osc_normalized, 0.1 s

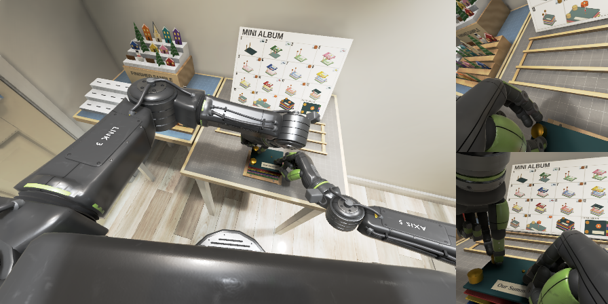R 377 -135 63, 38 65 -66, 92 -17 37, 0, tips 21 44 80, 17 51 125, 6 44 74, -10 40 66, -22 39 60. L 430 -64 75, 1 -1 -100, -81 -59 0, 19, tips 15 -29 125, 24 -62 125, 6 -63 125, -10 -40 66, -21 -39 59. Base. Head 5 57. Camera 90 4 546, 55 5 -83, 9 -100 0

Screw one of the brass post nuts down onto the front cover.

[0.000, 0.000, 0.000, 0.000, 0.000, 0.000, 1.00, 0.000, 0.000, 0.000, 0.000, 0.000, 0.000, 0.000, 0.000, 0.000, 0.000, 0.000, 0.000, 0.000, 0.000, 0.000, 0.003, 0.004, -0.003, 0.008, -0.001, -0.306, 0.71, 0.007, -0.028, -0.006, -0.006, 0.009, 0.000, 0.000, 0.014, -0.006, 0.000, 0.000, 0.000, 0.000, 0.002, -0.007, 0.000, 0.000, 0.000, 0.000, 0.000]
